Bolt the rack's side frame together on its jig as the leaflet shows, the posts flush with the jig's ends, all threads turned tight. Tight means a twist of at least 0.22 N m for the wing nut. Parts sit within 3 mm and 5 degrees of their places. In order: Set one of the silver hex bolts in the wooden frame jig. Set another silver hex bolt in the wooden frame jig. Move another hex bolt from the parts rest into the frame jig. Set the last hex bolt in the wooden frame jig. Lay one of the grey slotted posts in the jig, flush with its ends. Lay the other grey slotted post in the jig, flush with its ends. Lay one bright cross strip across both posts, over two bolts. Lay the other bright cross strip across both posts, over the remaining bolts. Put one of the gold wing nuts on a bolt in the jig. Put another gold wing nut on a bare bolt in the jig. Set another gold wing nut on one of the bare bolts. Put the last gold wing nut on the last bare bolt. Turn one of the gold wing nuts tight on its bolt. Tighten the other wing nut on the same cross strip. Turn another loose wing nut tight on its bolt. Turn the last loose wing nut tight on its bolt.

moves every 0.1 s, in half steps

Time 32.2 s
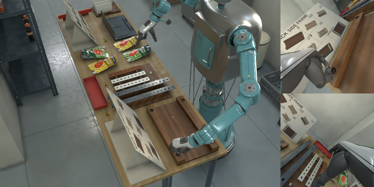C545 R499756609500600500407500462072t515488623i516605624m506544574e512702691 L535820464491600501599509487000t518464606i519446608m507456565e617752498

L501522502500490500500
L500516500
L500512500
L500508500
L500506500
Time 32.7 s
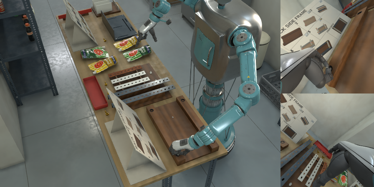C545 R499756609500600500407500462072t515488623i516605624m506544574e512702691 L535825465491600501599509493000t518464606i519446608m507456565e617754499

L500506500
hold
hold
hold
Lt501498499
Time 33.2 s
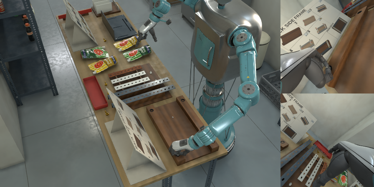C545 R499756609500600500407500462072t515488623i516605624m506544574e512702691 L535825465491600501599509493000t518464606i519446608m507456565e617754499

Lt500499500i500501500
Lt500501500i500499500
Lt500501500
Lt500502500i500498500
Lt500503500i500497500
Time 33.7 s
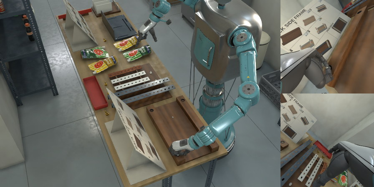C545 R499756609500600500407500462072t515488623i516605624m506544574e512702691 L535825465491600501599509493000t518465606i519444608m507456565e617754499

Lt500504500i499496499
Lt500502500i499496500m500500502
Lt500499500m500501505
Lt500499500m500500506
Li500499500m500500506
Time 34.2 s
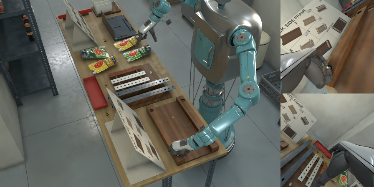C545 R499756609500600500407500462072t515488623i516605624m506544574e512702691 L535825465491600501599509493004t518467606i518439608m507456569e617754499

Lm500500502
Lm499500502
L500498500t500502500i500498499m499500502
L499482503
L498466510i500499500m500500502
